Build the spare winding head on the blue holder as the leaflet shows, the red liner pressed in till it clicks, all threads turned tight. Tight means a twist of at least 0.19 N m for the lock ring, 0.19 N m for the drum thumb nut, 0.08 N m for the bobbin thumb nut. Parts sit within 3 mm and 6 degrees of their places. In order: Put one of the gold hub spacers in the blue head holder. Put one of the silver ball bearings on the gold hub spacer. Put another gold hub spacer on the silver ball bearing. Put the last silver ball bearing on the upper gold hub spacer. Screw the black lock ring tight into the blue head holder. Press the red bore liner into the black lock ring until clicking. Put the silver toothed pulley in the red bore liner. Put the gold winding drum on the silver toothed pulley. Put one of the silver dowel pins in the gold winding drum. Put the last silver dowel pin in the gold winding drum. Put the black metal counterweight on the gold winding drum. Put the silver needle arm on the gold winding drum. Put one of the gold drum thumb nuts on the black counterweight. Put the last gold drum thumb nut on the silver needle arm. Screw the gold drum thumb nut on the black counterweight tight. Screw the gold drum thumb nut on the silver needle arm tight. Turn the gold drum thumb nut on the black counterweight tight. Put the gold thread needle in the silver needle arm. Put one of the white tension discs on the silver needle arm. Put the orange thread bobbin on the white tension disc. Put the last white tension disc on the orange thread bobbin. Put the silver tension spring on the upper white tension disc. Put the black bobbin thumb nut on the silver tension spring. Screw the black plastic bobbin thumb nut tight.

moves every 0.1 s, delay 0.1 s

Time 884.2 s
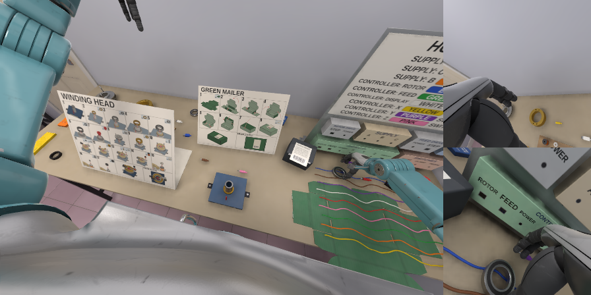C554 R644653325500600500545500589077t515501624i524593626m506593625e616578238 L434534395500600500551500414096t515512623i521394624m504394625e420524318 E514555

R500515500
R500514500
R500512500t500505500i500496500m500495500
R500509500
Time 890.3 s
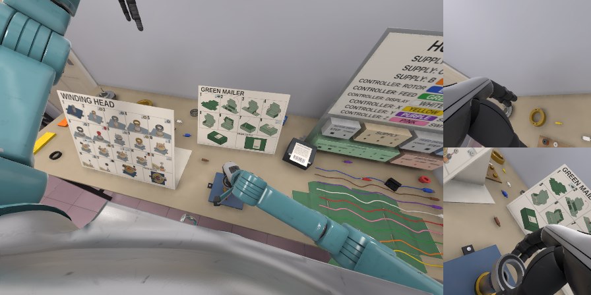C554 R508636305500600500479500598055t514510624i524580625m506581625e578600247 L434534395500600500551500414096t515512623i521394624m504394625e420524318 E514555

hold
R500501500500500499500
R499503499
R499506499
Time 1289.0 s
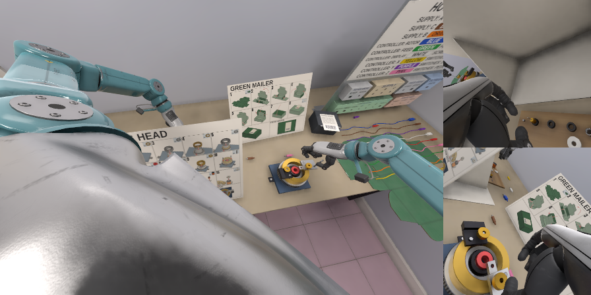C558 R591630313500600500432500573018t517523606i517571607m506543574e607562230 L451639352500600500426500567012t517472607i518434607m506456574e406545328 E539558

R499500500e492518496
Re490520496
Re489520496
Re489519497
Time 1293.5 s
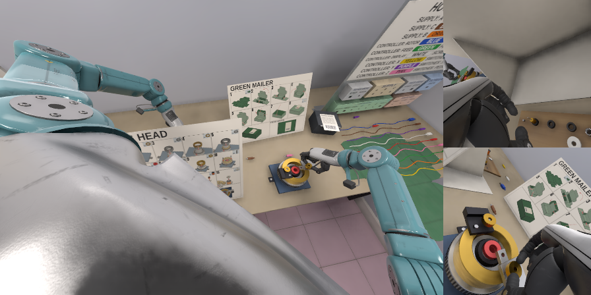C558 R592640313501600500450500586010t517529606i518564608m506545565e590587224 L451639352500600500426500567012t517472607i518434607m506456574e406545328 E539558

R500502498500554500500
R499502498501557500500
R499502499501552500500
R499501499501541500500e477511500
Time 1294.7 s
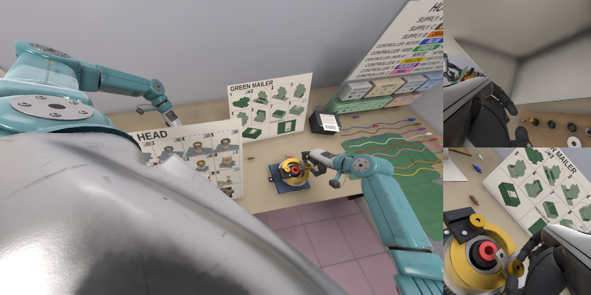C558 R592641312501600499451501587014t517526607i518568608m506544565e594585223 L451640352500600500426500567012t517472607i518434607m506456574e406545328 E539558

R500498502501478501500t501505499
R499499501500503501500t500499500
R499499500500525500500t500501498i500497499e496517480
R500500499500542500500t500505497i501494498m500500497e490527470
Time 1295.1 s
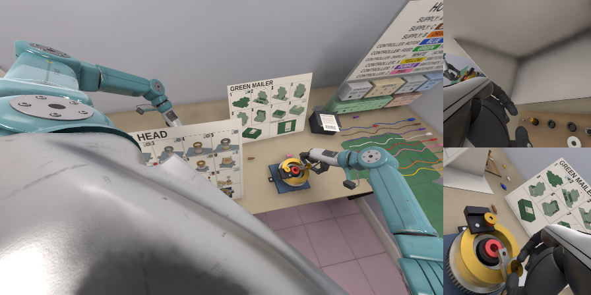C558 R592640312500600500448500585011t517529607i518566607m506543574e593585224 L451640352500600500426500567012t517472607i518434607m506456574e406545328 E539558

R500500499500552500500t501508496i501492497
R500500499500556500500m500500497
R500499499501553499500i501492497m500500497
R500499500501542499500m500500497e474515500
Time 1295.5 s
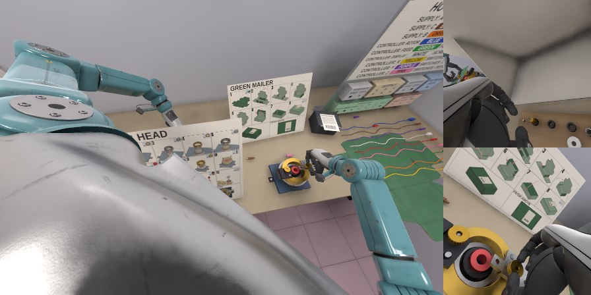C558 R592640312500600499521501598009t517530606i518565607m506543570e584595216 L451639352500600500426500567012t517472607i518434607m506456574e406545328 E539558

R501499500501525499500t501504498i501495498m500500499e489505503
R501499500500500500500t500501500i500499500m500500501
R501500501500476500500t500499500i500501500m500500502
R500500501500459500500t499498500i499502500
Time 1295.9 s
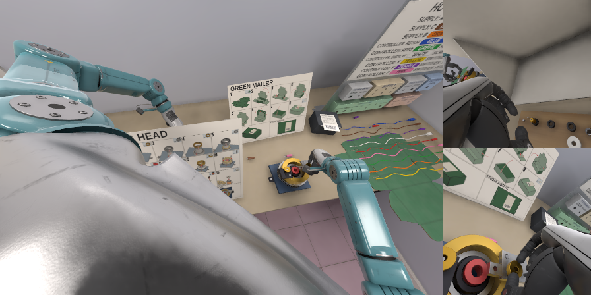C558 R592640312500600500527500596010t518529606i518565607m506543570e585595216 L451639352500600500426500567012t517472607i518434607m506456574e406545328 E539558

R500501501500450500500t499497501i500503500
R501501501500447500500t499498501i500503500
R501500501500449500500t500503500i500497500m500500504
R501499501500457501500t500506499
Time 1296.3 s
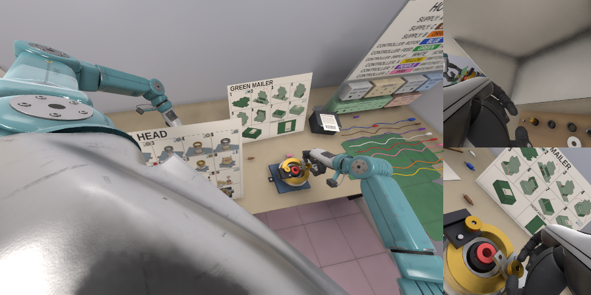C558 R592641312501600499456501590013t517527607i517568607m506543571e595585222 L451639352500600500426500567012t517472607i518434607m506456574e406545328 E539558

R500498501500469501500t501505499
R500499500500493501500t501500500i500499500
R500500500500516500500t500501498i500497498m500500499
R500500499500535500500t500505497i501494497m500500497
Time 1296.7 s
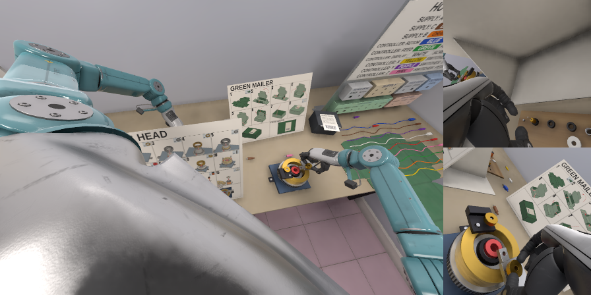C558 R592640312500600499444501583010t518529607i517565608m506543574e595582225 L451639352500600500426500567012t517472607i518434607m506456574e406545327 E539558

R500500499500545500500t500508496i501492496
R500500499501550500500t501507498m500500497e486523476
R499500499501552500500t501508498i501492497m500500497
R500500499501548500500m500500497
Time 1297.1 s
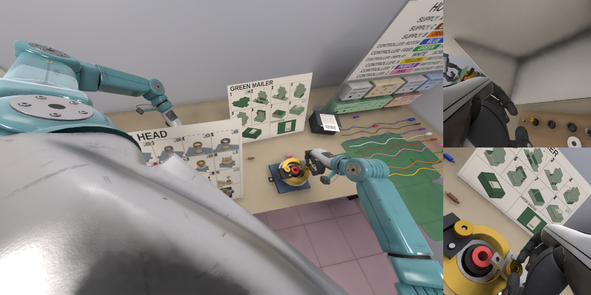C558 R592640312500600499509501600009t517530606i518565607m506543570e590591216 L451639352500600500426500567012t517472607i518434607m506456574e406545328 E539558

R500500500501538500500m500500497
R500500500500517499500t501503498i501496498m500500499
R500500500500492499500t500500499i500500499m500500502
R500501501500470500500t500499500i500501500
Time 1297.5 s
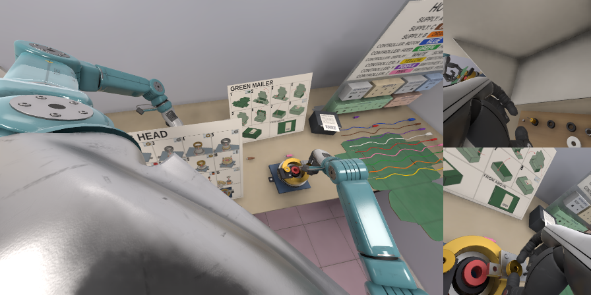C558 R592640312500600500535500594009t517530606i518565607m506543568e585595216 L451640352500600500426500567012t517472607i518434607m506456574e407545328 E539558

R500501501499455500500t500498500i500502500
R501501500499449500500t499497501i499503500
R501500501500449500500t499497501
R501500501500453501500t500504500i500500501m500500504
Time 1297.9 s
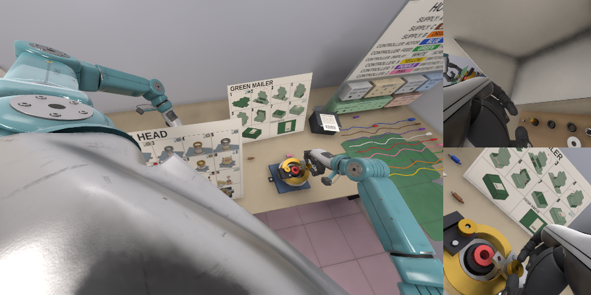C558 R592641312501600499468501595013t517527607i517568607m506543570e595585220 L451639352500600500426500567012t517472607i518434607m506456574e406545328 E539558

R500499501500460501500t501505500i500500501
R500499501501474501500
R500499500501498500500t500501500i500499500
R500500500500521500500t500501498i501496498m500500499
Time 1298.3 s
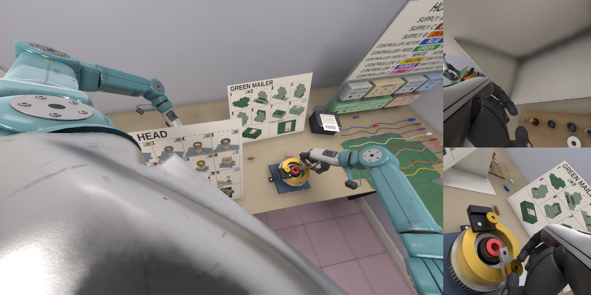C558 R593640312501600500437500578010t518531607i517568608m506543574e596581227 L451640352500600500426500567012t517472607i518434607m506456574e406545327 E539558

R500500499499537500500t500504497i501493497m500500497
R499500499500546500500t501506496i501492496
R499500499500550500500t501506498i501494498m500500497e486523478
R499500499501551500500t501507498i501493498m500500497
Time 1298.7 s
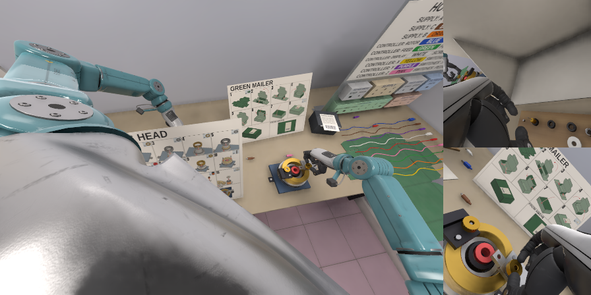C558 R593640312501600499493501600009t517530605i518565607m506543571e594588217 L451639352500600500426500567012t517472607i518434607m506456574e406545328 E539558

R499500500501545500500t502507498m500500497
R499500500501536500500m500500497
R500500500500515500500t501503499i501497499m500499500
R500501501500490499500t500500499i500501500m500500502
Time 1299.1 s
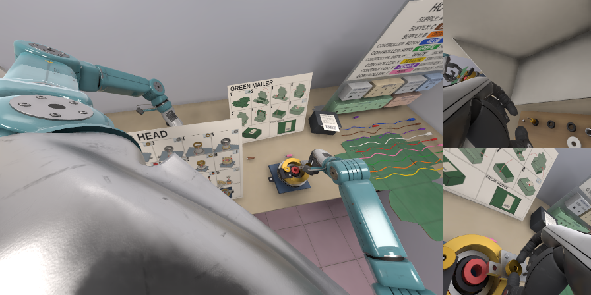C558 R592640312500600500541500591009t517530606i517565608m506543568e585594216 L451639352500600500426500567012t517472607i518434607m506456574e407545328 E539558

R500501501500469499500t500499500
R500502501499456500500t499498500i499503500
R501502501499450500500t499497500i499503499
R501500501500449501500
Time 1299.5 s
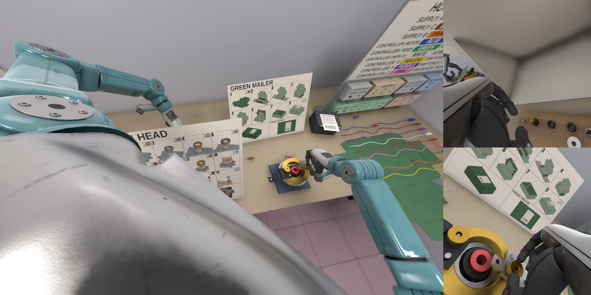C558 R592641312501600499485501599012t516528606i517568607m506543570e595587218 L451639352500600500426500567012t517472607i518434607m506456574e406545328 E539558

R501499501500453501500t501504500i500496500m500500504
R500498501500461501500i500496501
R500499501500474501500t501504501
R500500500500498500500t500499500i500499500
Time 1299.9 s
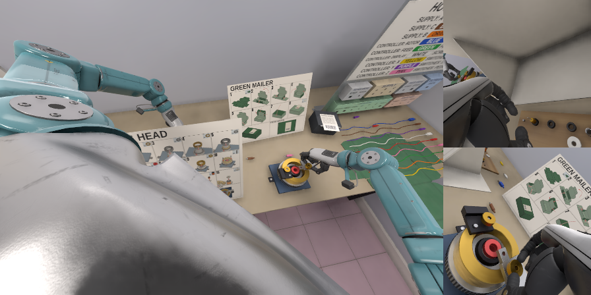C558 R592640312500600500436500576009t517530607i517566608m506543574e596579228 L451639352500600500426500567012t517472607i518434607m506456574e406545327 E539558

R500501499500521500500t500501498i501497498m500500499
R499501498500538500500t500505497i501494497m500500497e495523471
R500500499500547500500t501507497i501492496e484530472
R500500499501552500500m500500497
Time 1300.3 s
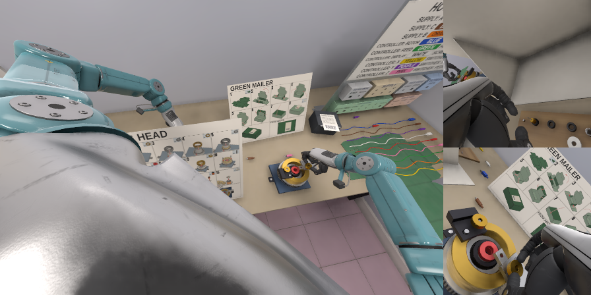C558 R592640312500600499476501597009t517530605i517565607m507543572e594587219 L451639352500600500426500567012t517472607i518434607m506456574e406545328 E539558

R500500499501553500500t502507498i502491497m500500497
R500499499501546500500m500500497
R500499500500534500500t501506498i501493497e479512503
R500500500500510499500t500502499i500498499m500500501
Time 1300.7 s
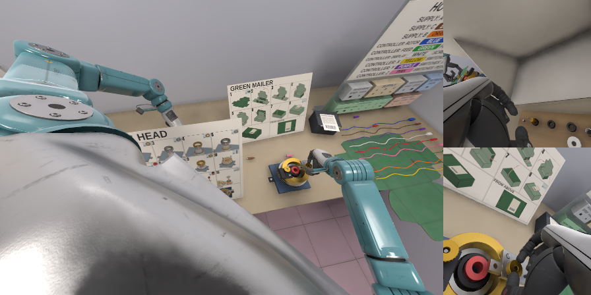C558 R592640312500600500539500592009t518530606i518565608m507543568e584595216 L451639352500600500426500567012t517472607i518434607m506456574e406545328 E539558

R500500501500485499500t499500499i499501499m500500502
R500500501500465500500t500499500i500502500
R501501500499452500500t499498501i499503500
R502501500500448500500t499497501i499503500
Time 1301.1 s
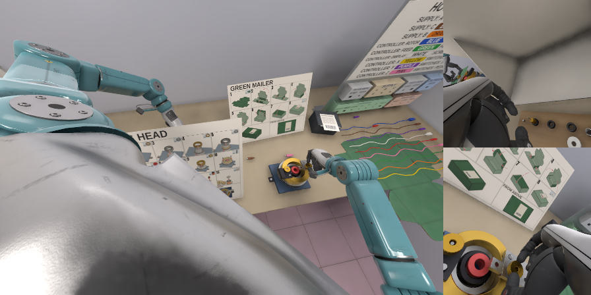C558 R592640312501600499499501600011t517529606i517567608m507543570e592589217 L451639352500600500426500567012t517472607i518434607m506456574e406545328 E539558

R502500501500449501500t499497500i500502500
R501499501500455501500t501505500i501495500m500500504
R500498502501463501500t501505500i501495500
R499499501501475501500t501504500i500498500
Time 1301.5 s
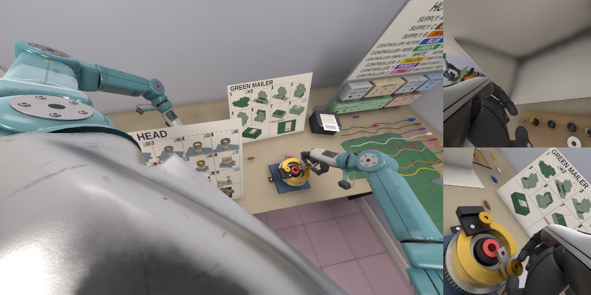C558 R593640312501600500439500579010t517530607i518566608m507543573e596581226 L451639352500600500426500567012t517472607i518434607m506456574e406545327 E539558

R499499500500488500500t500498499i500499499
Rt500501498i501496498m500500499
Rt500504497i501493497m500500497
hold
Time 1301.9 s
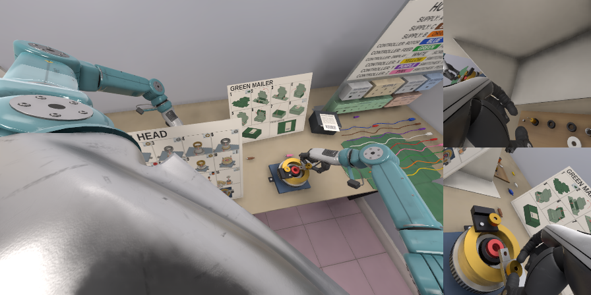C558 R592640313501600500431500572009t517530606i518565607m507543573e595579229 L451639352500600500426500567012t517472607i518434607m506456574e406545328 E539558

R501501500500502500500t501505499i501494498m500500497
R501501499500512500500t501506498i501493498m500500497e505502489
R501501499500524500500t501507498m500500497
R500501499500536500500t500508497i501492497m500500497e495523472
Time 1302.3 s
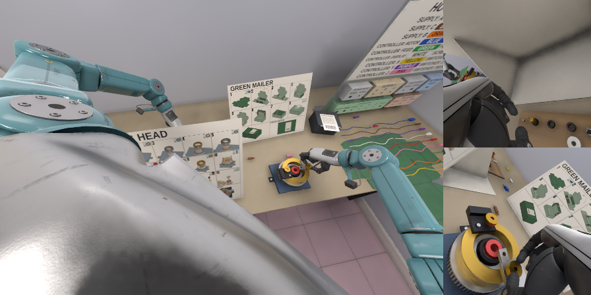C558 R592640312501600500444501583009t518530606i518564608m507544569e597581225 L451640352500600500426500567012t517472607i518434607m506456574e407545328 E539558

R500501499500546500500e483533471
R501501498500552500500t501509497i502491496m500500497
R501501499501554500500
R501501499501548500500
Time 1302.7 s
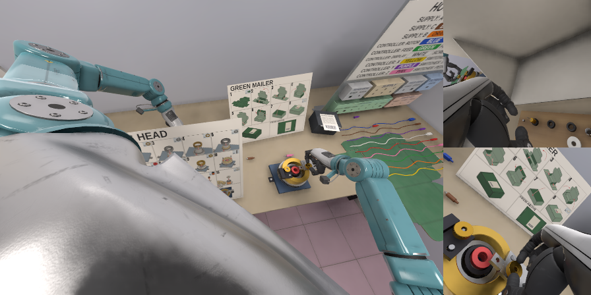C558 R593640312500600499511501599009t517530606i518564608m507544566e589592216 L451639352500600500426500567012t517472607i518434607m506456574e406545328 E539558

R500501499501537500500t501508497i501492497m500500498
R500501500500515500500t500503499i500496499m500500499e492504502
R500501500500490500500t500499500i499500500m500500501
R501501500500468500500i500501500
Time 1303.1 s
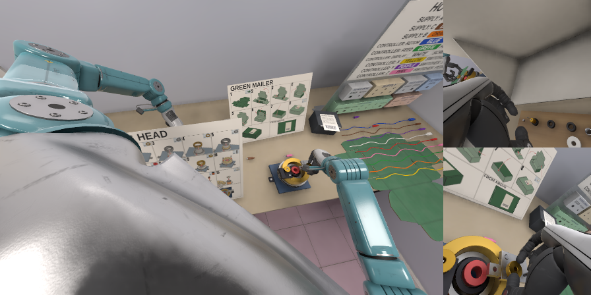C558 R592640312500600500534500594009t517529606i518564608m507544565e585595216 L451639352500600500426500567012t517472607i518434607m506456574e407545328 E539558

R500502500500454500500t500498500i500502500
R500501501500449500500t499497501i500503500
R500500501500449500500t499496501i500503499
R501499501500453501500t501505500i500499499m500500508
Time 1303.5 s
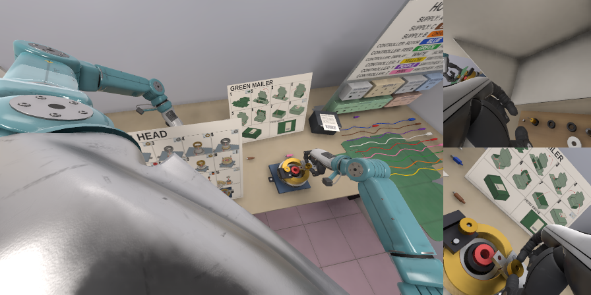C558 R592641312501600499466501594014t517526607i518568608m507544566e595585220 L451639352500600500426500567012t517472607i518434607m506456574e406545328 E539558

R500499502500461501500t501506500i500499500
R499499501501477501500t501505499i499500500
R499499500500501500500t500500499i499500500
R500500500500523500500t500500498i500497499
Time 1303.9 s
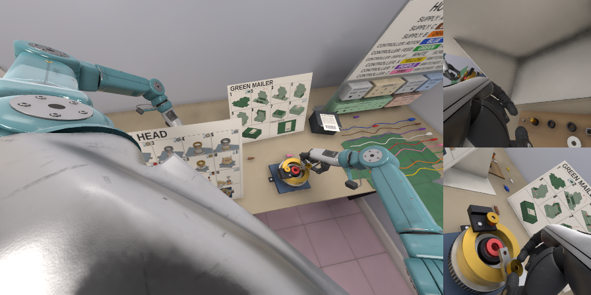C558 R592640312500600500438500579010t517530607i517568608m507543574e596581227 L451639352500600500426500567012t517472607i518434607m506456574e406545327 E539558

R500500499500538500500t500504498i501494498m500500497
R499500499500546500500t501505498i501494498
R499500499500550500500t501506498i501494498m500500497e484523480
R499500500501551500500t502505499m500500497
